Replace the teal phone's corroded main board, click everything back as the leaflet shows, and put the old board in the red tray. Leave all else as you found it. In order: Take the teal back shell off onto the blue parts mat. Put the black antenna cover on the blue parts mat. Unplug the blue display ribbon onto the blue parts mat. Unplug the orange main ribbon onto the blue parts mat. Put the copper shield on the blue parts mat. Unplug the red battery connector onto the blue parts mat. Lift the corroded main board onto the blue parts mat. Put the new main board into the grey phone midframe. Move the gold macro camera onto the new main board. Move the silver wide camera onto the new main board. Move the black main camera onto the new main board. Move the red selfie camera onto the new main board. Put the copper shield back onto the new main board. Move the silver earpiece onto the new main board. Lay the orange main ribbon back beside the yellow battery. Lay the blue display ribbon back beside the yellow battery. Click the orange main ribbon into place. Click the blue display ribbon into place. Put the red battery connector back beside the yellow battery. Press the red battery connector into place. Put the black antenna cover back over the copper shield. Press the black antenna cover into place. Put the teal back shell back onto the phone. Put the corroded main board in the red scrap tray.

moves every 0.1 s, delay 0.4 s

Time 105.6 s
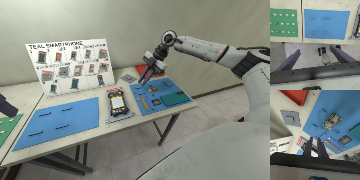C542 R513585358453588491559524423019e602535316 L406552275500600500588500548128e389490202 E472542

R508522503496503501500e501502499
R502517501
R500508500
hold
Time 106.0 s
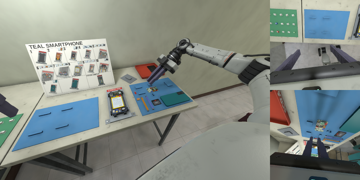C542 R525587362434572478534503406019e607539312 L406552275500600500588500548128e389490202 E472542

hold
hold
R501504501501501500495
R501508502501502500500
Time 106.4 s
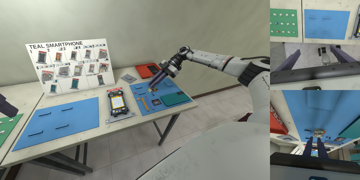C542 R527594363433570477531499405019e607540312 L406552275500600500588500548128e389490202 E472542

R501508501500502500500
R500506500
hold
R500501500
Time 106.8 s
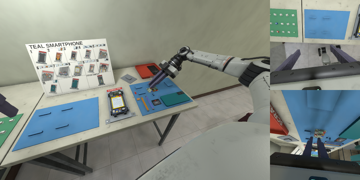C542 R527595363433571479530500405019e607540312 L406552275500600500588500548128e390490202 E472542

hold
hold
hold
hold
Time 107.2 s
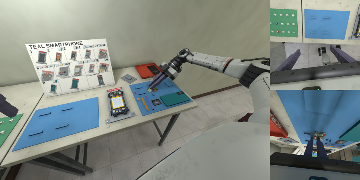C542 R527597364432571480529500404014e608541311 L406552275500600500588500548128e389490202 E472542

R500500500500500500497
hold
hold
hold
R500500500500500500497
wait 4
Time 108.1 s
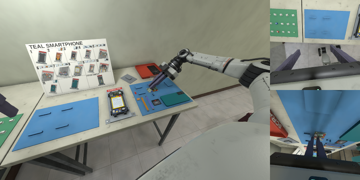C542 R527597364432571480529500404011e607541311 L406552275500600500588500548128e389490202 E472542

hold
R500498500
R500496500
R500493500
R500490500
R497481499
R492473498
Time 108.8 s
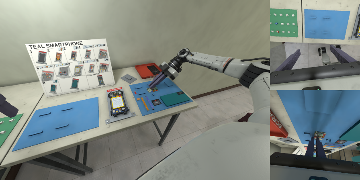C542 R527596364432571480529500404008e608541311 L406552275500600500588500548128e389490202 E472542

R476476493499499500500
R459483489498499501500
R451492487
R450497487498500502500
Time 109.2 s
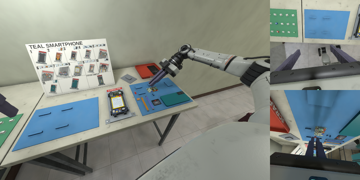C542 R526590363432571480529500404008e608539311 L406552275500600500588500548128e389490202 E472542

R449499486e480498514
R449500486498499502500
R449500486
R450501486499500502500
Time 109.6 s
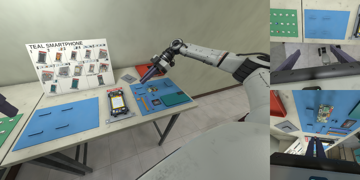C542 R509583359432570478530498405008e603538315 L406552275500600500588500548128e390490202 E472542

R451503487498500502500
R456506488
R470512492499500501500
R485516496
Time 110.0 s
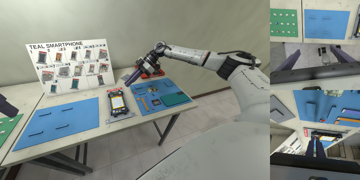C542 R486584352431568475531497405008e592538321 L406552275500600500588500548128e389490202 E472542

R496512499
hold
hold
hold
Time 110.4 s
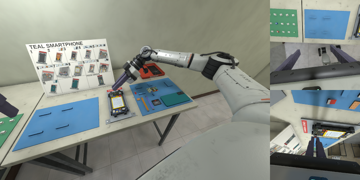C542 R470588348430566473532495405008e581541326 L406552275500600500588500548128e390490202 E472542

R501503501494500505500
R501507501489500509500
R501507501492500507500
R500504500
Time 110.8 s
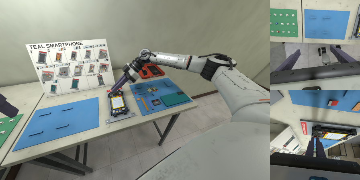C542 R469590348430566473532495405008e580542326 L406552275500600500588500548128e389490202 E472542

R500501501
R501501503
R502501503501501500500
R502501502503501500500
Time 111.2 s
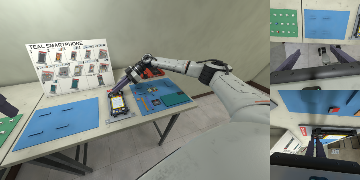C542 R470592348424556467532488406008e580547325 L406552275500600500588500548128e389490202 E472542

R502502501507500497500e504489500
R501502501510500493500
R501503501510501490500
R501503501509501490500
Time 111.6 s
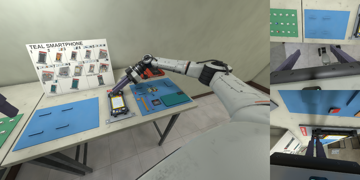C542 R470592349424556468532489406008e581548325 L406552275500600500588500548128e389490202 E472542

R500502500506500494500
hold
R500501499500500499500
hold
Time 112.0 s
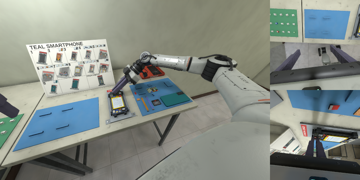C542 R470593348430567476531498405008e581543326 L406552275500600500588500547128e389491202 E472542

hold
R500501500500500500511
hold
hold
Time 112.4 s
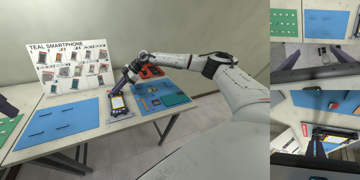C542 R469593348432571478531500405008e580540326 L406552275500600500588500548128e389491202 E472542

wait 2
R500498500
R500496500
R500493500
R501490500
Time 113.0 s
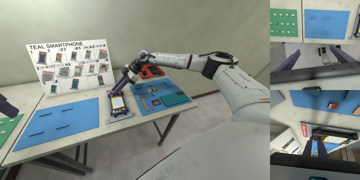C542 R469593348433571478531500405020e580540326 L406552275500600500588500548128e389491202 E472542

R507484498
R516480496
R533485492
R547492488
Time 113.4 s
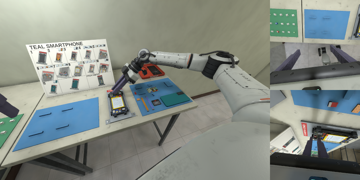C542 R470591348433571478531500405019e581540326 L406552275500600500588500548128e389491202 E472542

R554498486
R554502486
R547511487
R538521489
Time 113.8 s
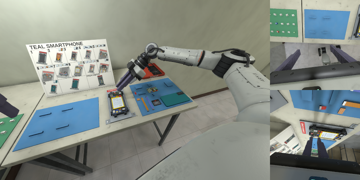C542 R480584345432571479530501405019e588537323 L406552275500600500588500548128e389491202 E472542

R523524494499499499500
R509521498
R501513500
R500505500
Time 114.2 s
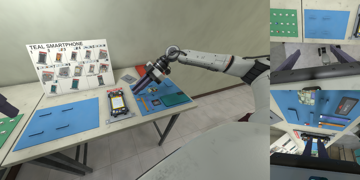C542 R502587340432570479530501405019e607538311 L406552275500600500588500548128e389491202 E472542

hold
hold
hold
R500504501
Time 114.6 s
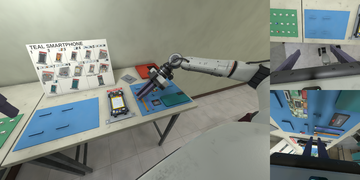C542 R506594338433571478531500405019e611540308 L406552275500600500588500548128e389491202 E472542

R500507501
R500508500
R500506499
R500503500
R500501500
hold
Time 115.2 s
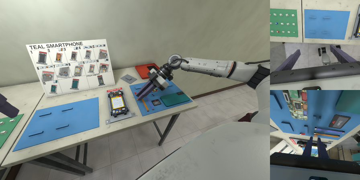C542 R506596339433571478531500405019e611540308 L406552275500600500588500548128e389491202 E472542

hold
R500500500500500500497
hold
hold
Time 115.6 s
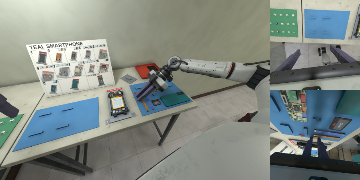C542 R506598339433571478531500405019e611540308 L406552275500600500588500548128e389491202 E472542

R500500500500500500497
hold
R500500500500500500497
hold
hold
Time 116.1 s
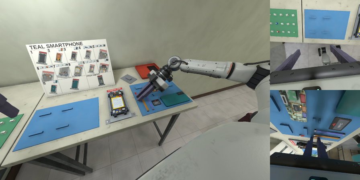C542 R506598339433571478531500405015e611540308 L406552275500600500588500548128e389491202 E472542

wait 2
R500498500500500500490
R500496500
R500493500
R500490500
R498482501
R493474502
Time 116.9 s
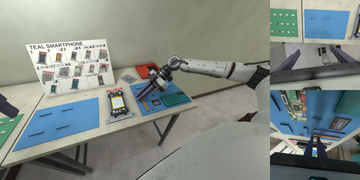C542 R506597339433571478531500405014e611540308 L406552275500600500588500548128e389491202 E472542

R478475504e486493514
R463482507e474493523
R454491508e466496524
R452498509e463499524
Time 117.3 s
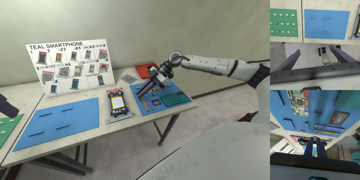C542 R505591339433571478531500405014e611540308 L406552275500600500588500548128e389491202 E472542

R452503509e462499521
R457507509
R471512507
R486516503
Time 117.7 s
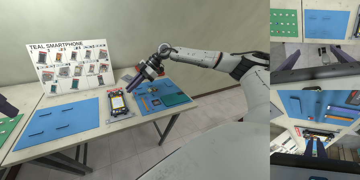C542 R489584342433571477532499405014e600537317 L406552275500600500588500548128e389490202 E472542

R495511501
hold
hold
R501503500
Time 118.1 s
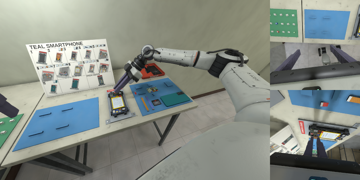C542 R473588345433571478532500405014e585537325 L406552275500600500588500548128e390490202 E472542

R501506500
R500507500
R500507500
R500507500
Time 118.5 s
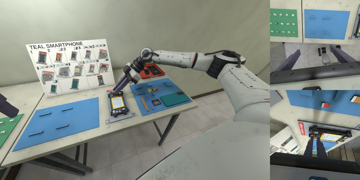C542 R472590345433571478531500405014e584539325 L406552275500600500588500547128e389490202 E472542

R501508501
R502511501
R502514501
R502514501
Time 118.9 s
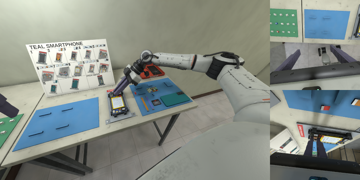C542 R473593345433571478531500405014e584540325 L406552275500600500588500548128e389491202 E472542

R502513501
R501508501
R500503501
R500502501
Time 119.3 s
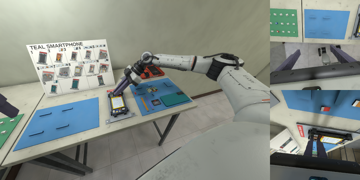C542 R472593345431569478531501405014e584541325 L406552275500600500588500547128e389491203 E472542

hold
hold
R500500500500500500500
hold
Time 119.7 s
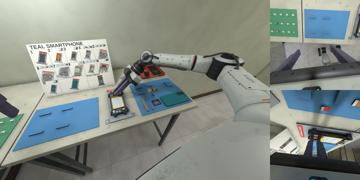C542 R473593345433570478531500405014e584540325 L406552275500600500588500548128e389491202 E472542

hold
hold
R500500500500500500510
R500500500500500500504
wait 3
R500499501
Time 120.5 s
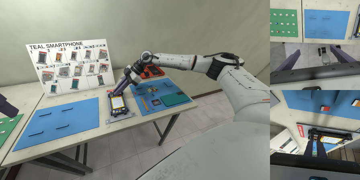C542 R473593345433570478531500405014e584540325 L406552275500600500588500548128e389490202 E472542

R500497501
R500493501
R503489501
R509482503
R519480507
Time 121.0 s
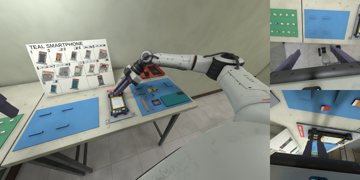C542 R473593345433570478531500405018e584540325 L406552275500600500588500547128e389490202 E472542

R536486512
R549494516500501500500
R553499518
R553500518
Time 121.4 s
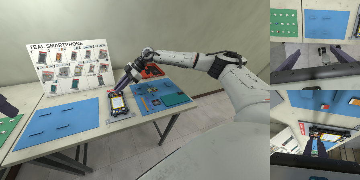C542 R474588346433571478531500405018e586539324 L406552275500600500588500548128e389490202 E472542

R553501518
R553500518e519496488
R552501518500501499500
R550504517
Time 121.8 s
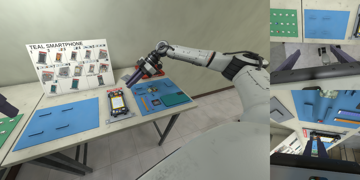C542 R494584352432570479530501405018e597538319 L406552275500600500588500548128e389491202 E472542

R544514515
R533521512
R517523506
R505519501
